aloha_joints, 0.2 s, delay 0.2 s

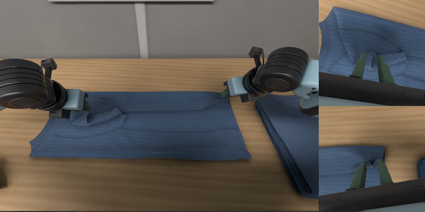R joints 103 55 -76 116 58 -75 52, 558 -242 873, 48 8 -87, 17 -99 0, 27. L joints 112 60 -86 129 61 -81 71, 492 247 879, 43 -1 -90, -1 -100 0, 27. Torso joints 364. Base. Head 0 52. Camera 204 0 1258, 62 0 -79, 0 -100 0
[1.956, 1.042, -1.503, 2.248, 1.062, -1.412, 1.232, 0.25, 1.802, 0.967, -1.335, 2.032, 1.020, -1.310, 0.915, 0.24, 0.364, 0.000, 0.000, 0.000, -0.001, 0.908]

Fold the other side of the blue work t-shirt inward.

[1.986, 0.925, -1.478, 1.982, 1.310, -1.480, 1.052, 0.18, 1.880, 0.821, -1.343, 1.784, 1.290, -1.461, 0.599, 0.18, 0.364, 0.000, 0.000, 0.000, -0.001, 0.908]
